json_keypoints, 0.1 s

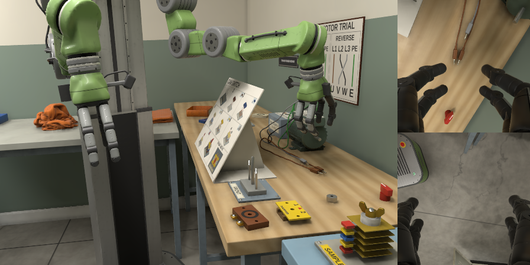R 554 -259 195, 8 6 -99, 98 -20 7, 126, tips 18 -74 147, 18 74 147, -18 74 147, -18 -74 147. L 583 357 153, -7 29 -96, -5 96 29, 50, tips 18 33 146, 18 -33 147, -18 -33 147, -18 33 146. Base. Camera 1201 -436 381, -82 52 -24, 54 84 -4
{"right": {"points": [544.1, -266.2, 314.6, 482.5, -245.1, 190.1, 625.5, -273.7, 200.3], "thumb": [18.4, -73.9, 146.7], "index": [18.4, 73.7, 146.7], "middle": [-18.4, 73.7, 146.7], "ring": [-18.4, -73.7, 146.7]}, "left": {"points": [591.7, 322.2, 267.5, 581.7, 390.0, 163.0, 585.2, 323.4, 142.7], "thumb": [18.4, 32.6, 146.3], "index": [18.4, -33.2, 146.8], "middle": [-18.4, -32.9, 146.6], "ring": [-18.4, 33.0, 146.3]}, "base": [0.0, 0.0, 0.000]}

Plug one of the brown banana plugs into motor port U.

{"right": {"points": [544.0, -265.9, 314.6, 482.2, -244.8, 190.2, 625.1, -273.4, 200.1], "ring": [-18.4, -73.6, 146.7]}, "left": {"points": [598.3, 323.2, 261.9, 586.3, 393.8, 159.4, 587.3, 327.5, 137.5], "thumb": [18.4, 33.4, 146.0], "index": [18.4, -33.3, 146.9], "middle": [-18.4, -33.4, 146.7], "ring": [-18.4, 33.5, 146.4]}, "base": [-0.1, 0.1, 0.000]}
